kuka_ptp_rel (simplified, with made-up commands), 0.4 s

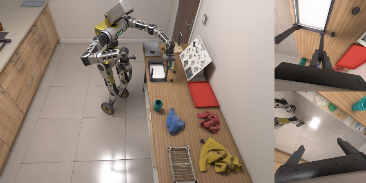R joints 112 68 -93 97 -80 106 -47, 420 -371 282, 0 0 -100, 97 -23 0, 110. L joints 94 1 -98 34 108 -70 -26, 638 8 176, 18 -29 -94, 84 54 0, 13. Torso joints 466. Base. Camera 1000 -1190 1238, -32 57 -76, 85 52 3

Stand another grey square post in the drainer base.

L: PTP_REL {A1 -0.93, A2 0.40, A3 -0.03, A4 0.63, A5 -0.55, A6 0.92, A7 0.12}
L: GRIP(0.5)
